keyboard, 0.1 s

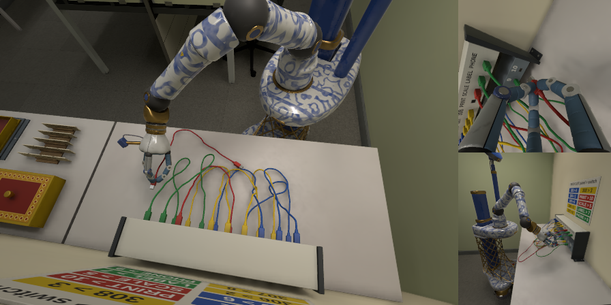R -274 631 209, -16 62 -77, 9 79 61, 6, tips 0 -6 145, 13 6 145, -12 5 145. Base. Camera 1566, -5 90 42, 100 5 0

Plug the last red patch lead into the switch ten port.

> a1 f7 s15 k1 x6
